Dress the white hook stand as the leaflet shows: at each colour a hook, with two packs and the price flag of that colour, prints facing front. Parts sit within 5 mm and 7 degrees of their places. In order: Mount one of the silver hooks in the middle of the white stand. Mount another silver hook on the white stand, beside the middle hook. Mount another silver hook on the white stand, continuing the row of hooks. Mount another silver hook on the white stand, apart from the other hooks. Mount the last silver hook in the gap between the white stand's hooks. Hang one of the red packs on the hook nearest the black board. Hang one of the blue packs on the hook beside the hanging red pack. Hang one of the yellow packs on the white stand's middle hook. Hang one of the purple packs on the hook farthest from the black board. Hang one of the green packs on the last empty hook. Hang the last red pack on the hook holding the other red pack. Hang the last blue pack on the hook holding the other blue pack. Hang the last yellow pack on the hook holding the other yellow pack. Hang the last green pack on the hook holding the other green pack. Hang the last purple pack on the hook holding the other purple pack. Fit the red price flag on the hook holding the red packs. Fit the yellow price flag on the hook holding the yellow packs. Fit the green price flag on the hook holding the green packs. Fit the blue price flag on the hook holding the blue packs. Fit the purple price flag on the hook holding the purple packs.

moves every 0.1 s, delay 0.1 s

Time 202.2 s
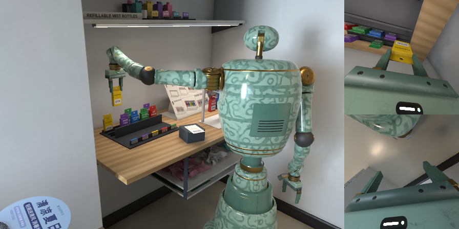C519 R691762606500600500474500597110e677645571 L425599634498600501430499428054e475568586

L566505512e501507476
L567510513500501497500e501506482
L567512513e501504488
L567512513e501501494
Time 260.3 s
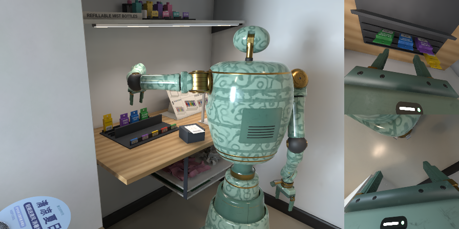C519 R674762589500600500473500596110e660645553 L446629662488599512430500428066e460575584

L496515499
L500507500
hold
hold
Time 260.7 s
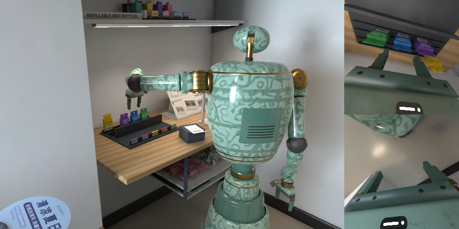C519 R674762589500600500473500596110e660645553 L444634662488599512431500428066e460577583

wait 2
L501504500501500501500
L502510499
L502517499
L501521499501500500500
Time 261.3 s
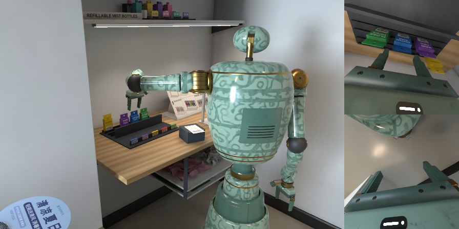C519 R674762589500600500473500596110e660645554 L444636662487598513431500428066e460577583

L501520499
L501516499
L501509500
L500503500
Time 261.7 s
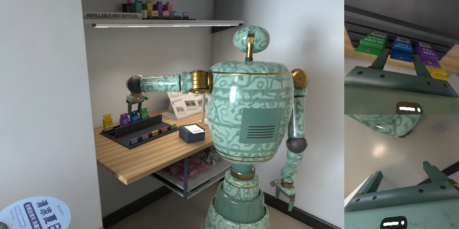C519 R674762589500600500473500596110e660645553 L444645661487598513431501428066e460579583

L500500500
hold
L500500500500500501481
hold
L501500500500500500500
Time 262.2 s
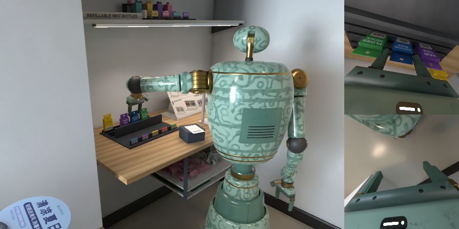C519 R674762589500600500473500596110e660645553 L444646661486598514431500428055e460579583

hold
hold
L500500500500500500490
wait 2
L500493500
L500484500
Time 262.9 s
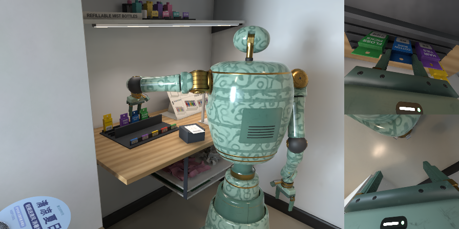C519 R674762589500600500473500596110e660645554 L444646662486598513431500428055e460579583

L500470500
L501458499
L502446500
L505439500499500499500
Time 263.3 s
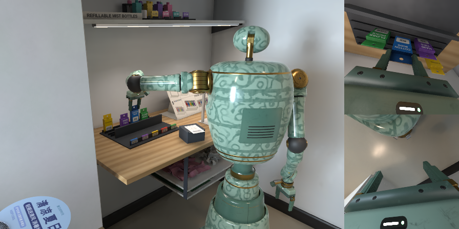C519 R674762589500600500473500596110e660645553 L444634661486598514431500428054e460576582

L514441500
L527448500
L543463500500501500500
L556478500e501492507
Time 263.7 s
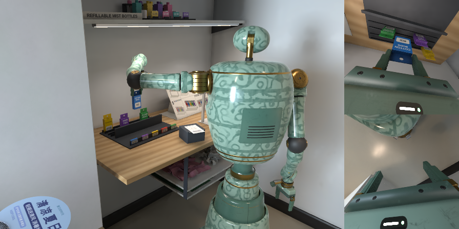C519 R674762589500600500473500596110e660645554 L450610661487598514431500428054e460572583

L563493499e502494510
L566501498
L568504498499501499500
L568504498
